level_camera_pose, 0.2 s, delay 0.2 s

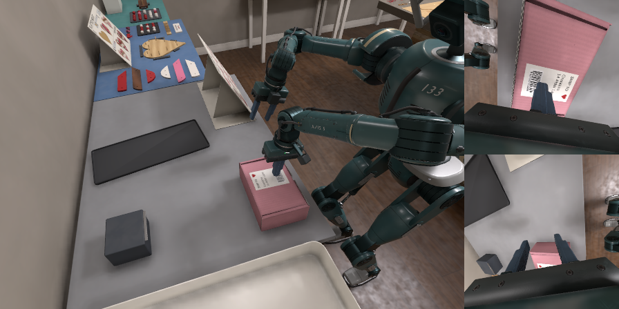R 70 580 757, -32 94 -9, 91 33 26, 50. L 108 654 560, -14 99 -3, -95 -14 -28, 0. Base. Camera 756, -4 71 70, 100 5 0
R517645439468594491591533526050 L527663390486599497405486472000 B500500500

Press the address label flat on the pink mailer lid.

R517645439467594491590534526050 L531668391486599497405486472000
